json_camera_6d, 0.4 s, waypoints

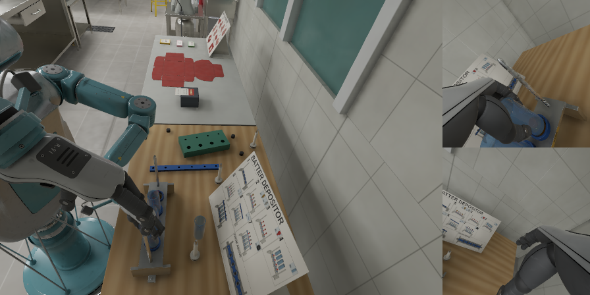R -161 92 335, -11 72 69, 98 19 -4, 96, tips 15 -12 123, 21 106 124, 4 106 125. L -223 258 729, 2 75 66, -92 -24 31, 33, tips 16 -22 125, 24 -71 125, 6 -70 125. Base. Camera 856, 11 -72 -69
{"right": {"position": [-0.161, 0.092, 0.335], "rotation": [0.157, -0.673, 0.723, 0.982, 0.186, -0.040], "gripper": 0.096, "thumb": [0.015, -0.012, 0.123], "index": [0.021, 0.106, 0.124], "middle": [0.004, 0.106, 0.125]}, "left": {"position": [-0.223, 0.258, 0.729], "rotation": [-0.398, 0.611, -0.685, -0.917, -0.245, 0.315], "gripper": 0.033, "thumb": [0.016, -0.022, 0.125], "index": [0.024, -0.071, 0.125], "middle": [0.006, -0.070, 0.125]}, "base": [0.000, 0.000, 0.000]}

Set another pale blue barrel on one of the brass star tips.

{"right": {"position": [-0.161, 0.092, 0.335], "rotation": [0.157, -0.673, 0.722, 0.982, 0.186, -0.040], "gripper": 0.096, "thumb": [0.015, -0.012, 0.123], "index": [0.021, 0.106, 0.124], "middle": [0.004, 0.106, 0.125]}, "left": {"position": [-0.223, 0.262, 0.731], "rotation": [-0.399, 0.609, -0.685, -0.916, -0.301, 0.266], "gripper": 0.018, "thumb": [0.016, -0.033, 0.123], "index": [0.023, -0.066, 0.124], "middle": [0.006, -0.064, 0.123]}, "base": [0.000, 0.000, 0.000]}
